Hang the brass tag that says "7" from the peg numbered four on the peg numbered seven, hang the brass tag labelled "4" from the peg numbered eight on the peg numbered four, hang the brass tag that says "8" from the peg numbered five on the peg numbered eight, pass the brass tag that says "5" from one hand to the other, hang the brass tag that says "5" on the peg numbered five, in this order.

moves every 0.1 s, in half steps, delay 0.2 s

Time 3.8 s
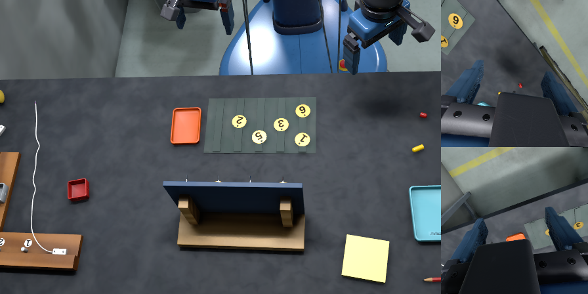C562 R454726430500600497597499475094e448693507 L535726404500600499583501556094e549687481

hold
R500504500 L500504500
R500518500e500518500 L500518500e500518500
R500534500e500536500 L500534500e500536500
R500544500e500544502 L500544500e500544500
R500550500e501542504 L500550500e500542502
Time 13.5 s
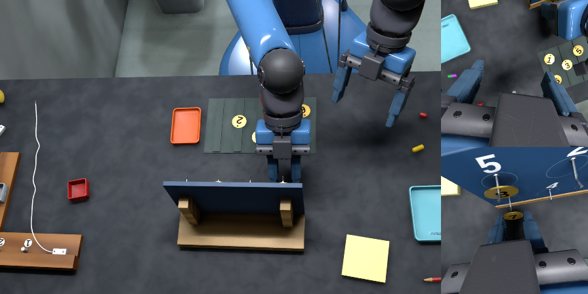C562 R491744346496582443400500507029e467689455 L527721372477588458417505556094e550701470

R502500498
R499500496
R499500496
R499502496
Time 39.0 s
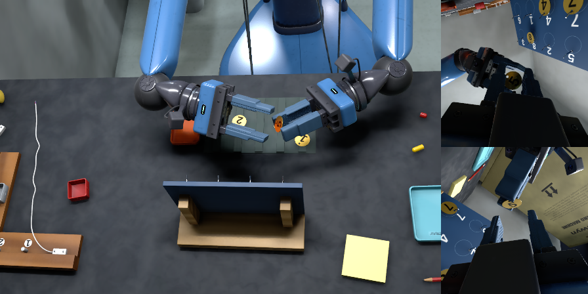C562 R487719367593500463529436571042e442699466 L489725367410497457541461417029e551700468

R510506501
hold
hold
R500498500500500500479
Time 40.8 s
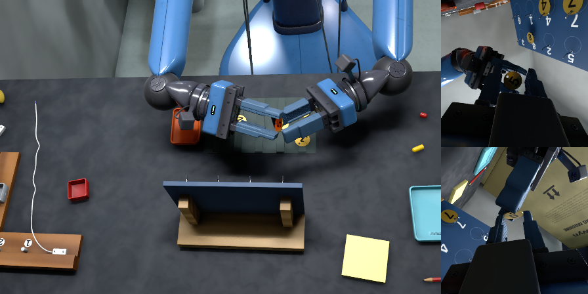C562 R490720367593501462530436571029e443699466 L489725367410497457541461417041e550700468

hold
R492494499497498505500 L514506502
R484490498490496512500 L529514504497502496500
R491494495476490528500 L534514499487508480500
R503502495464484542500 L535508491474514463500
R509506495459482549500 L534504485469518452500
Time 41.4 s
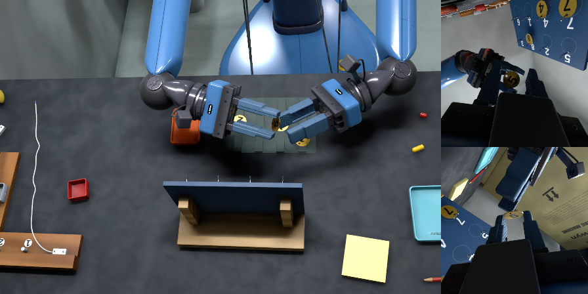C562 R488719367593505464532442575029e442698464 L493727368409499458538458418041e553700466

R507508493457482549500 L532502483466520446519
R505508493457480549500 L534502483466520444500
R505506493457478549500 L534502483468520444500
R505504493457476549500 L536500481467518442500
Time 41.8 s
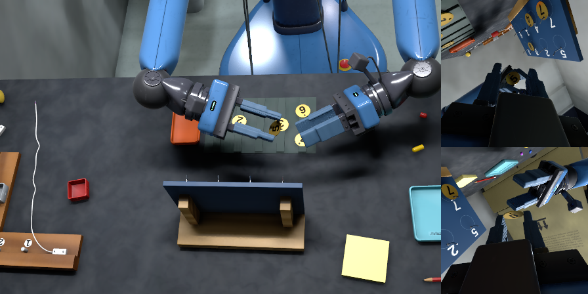C562 R490721365591529472534482592029e443696461 L501728364408524468506430429041e555696461

R505504491457476549500 L538500480467516442500
R505504491456476547500 L540500480469516442500
R505504491458474547500 L539500478471514442500
R505504491458472547500 L541500476471512440500
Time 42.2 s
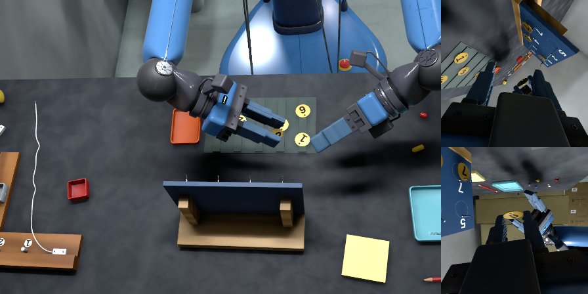C562 R491722363581552474515525596029e446694458 L509729360422555470464421450060e555693457

R503502490460472546500 L543500476471510440500
R501504490461470548500 L545496475473508437500
R503502490461470548500 L545494477475504439500
R503502490463470548500 L536494481481502450500
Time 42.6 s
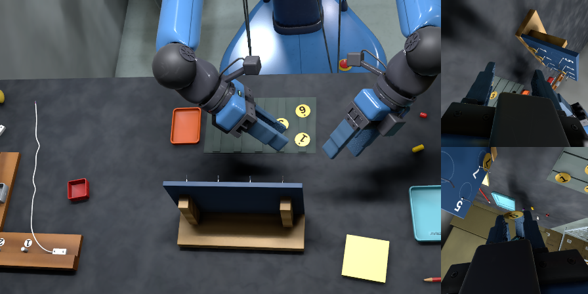C562 R491723361565570470481553583029e451693457 L519729355450577461427438471060e552693457

R503502490465470550500 L526498486487502466500
R502500488465470550500 L513498492493500481500
R502500488465468550500
R500498486467468551500
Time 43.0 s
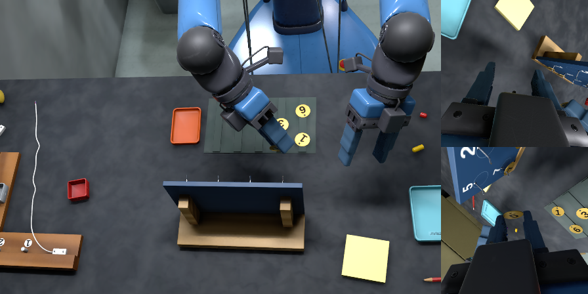C562 R492723358544581461442559556029e456694458 L526728351476584451410462480060e549693458

R500498486469470553500
R502498484469472553500 L500500502
R501500482473474548500
R500510470482482531500
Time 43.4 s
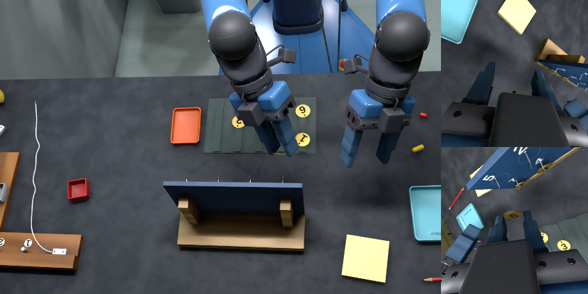C562 R492723355522583449412539526029e461695461 L526728351477584451409463479060e549693458

R498520460492494511500
R497518466
R497512480500500500500
R499504492
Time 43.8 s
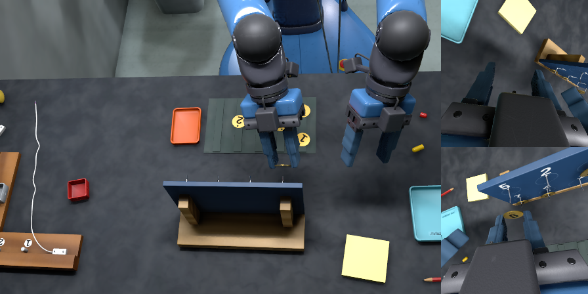C562 R492726348512580441403523512029e463692458 L526728351477584451409463479060e549693458

hold
hold
hold
R500500498
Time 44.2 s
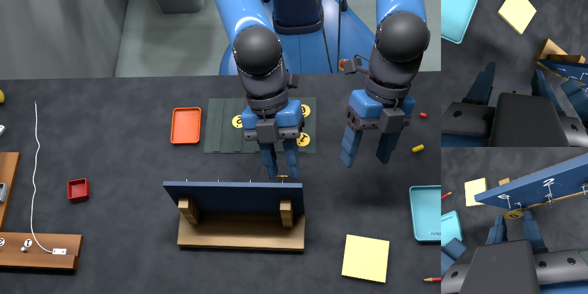C562 R492727346512580441403523512029e463691457 L526728351477584451409463479060e549693458

hold
R499502496
R499502496
R499502496
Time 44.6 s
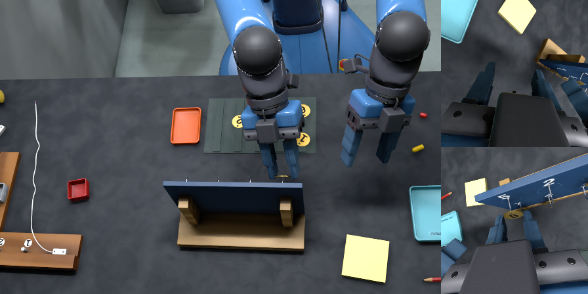C562 R492727346512580441403523512029e463691456 L526728351477584451409463479060e549693458

R501502496
R501502494
R499502494
R499502494498500500500
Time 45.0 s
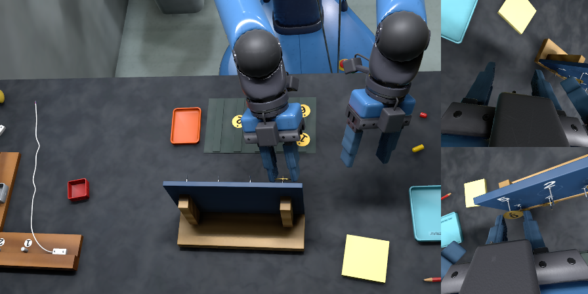C562 R492728344512580441403523512029e464690455 L526728351477584451409463479060e549693458

R499502494492500501500
R499502492482500501500
R499502492474500502500
R499500492470500502500
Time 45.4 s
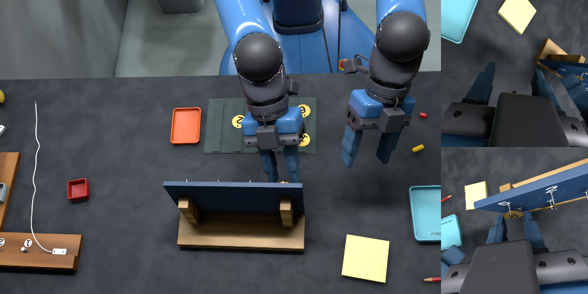C562 R491729343511577438403523511029e463691457 L526728351477584451409463479060e549693458

R499500492472500502500
R501500496482500501500
hold
hold
